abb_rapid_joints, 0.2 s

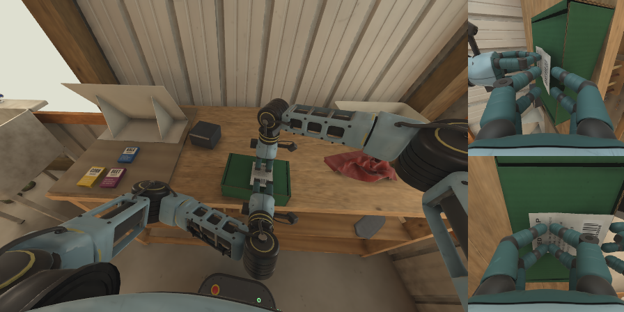R joints 98 15 -105 79 -79 79 63, 501 -28 941, -1 0 -100, -100 1 1, 2, tips 19 -6 129, 19 13 130, -19 10 129, -19 -4 128. L joints 50 12 -95 123 -19 -111 87, 400 -27 955, 91 -1 -41, -41 1 -91, 13, tips 19 15 131, 19 -14 131, -19 -15 131, -19 15 131. Torso joints 699. Base. Head 10 48. Camera 126 14 1397, 66 12 -74, 17 -98 0
T_ROB_R: MoveAbsJ [98.0,14.7,-105.5,79.2,-79.4,78.8,62.9], vmax, fine, tool0;
T_ROB_R: g_MoveTo 2.2;
T_ROB_R: Set_thumb [18.7,-5.7,128.5];
T_ROB_R: Set_index [18.6,12.8,129.5];
T_ROB_R: Set_middle [-18.6,9.7,129.0];
T_ROB_R: Set_ring [-18.6,-3.7,128.4];
T_ROB_L: MoveAbsJ [49.5,12.4,-94.7,123.4,-18.8,-110.9,87.4], vmax, fine, tool0;
T_ROB_L: g_MoveTo 13.2;
T_ROB_L: Set_thumb [18.8,15.0,130.8];
T_ROB_L: Set_index [18.6,-14.4,130.8];
T_ROB_L: Set_middle [-18.6,-15.1,130.8];
T_ROB_L: Set_ring [-18.6,14.9,130.7];
Set_torso [698.6];
Set_base [0.0,0.0,0.0];
Set_head [10.0,48.0];

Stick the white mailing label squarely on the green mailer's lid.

T_ROB_R: MoveAbsJ [97.3,14.8,-105.8,78.8,-80.0,77.8,62.4], vmax, fine, tool0;
T_ROB_R: g_MoveTo 0.0;
T_ROB_R: Set_thumb [18.8,-6.4,128.3];
T_ROB_R: Set_index [18.6,5.2,127.5];
T_ROB_R: Set_middle [-18.6,5.2,127.6];
T_ROB_R: Set_ring [-18.6,-2.2,127.4];
T_ROB_L: MoveAbsJ [48.9,13.2,-95.6,125.9,-19.7,-110.1,88.4], vmax, fine, tool0;
T_ROB_L: g_MoveTo 56.0;
T_ROB_L: Set_thumb [18.8,40.0,130.8];
T_ROB_L: Set_index [18.6,-39.4,130.8];
T_ROB_L: Set_middle [-18.6,-40.1,130.8];
T_ROB_L: Set_ring [-18.6,39.9,130.7];
Set_base [0.1,0.0,0.0];
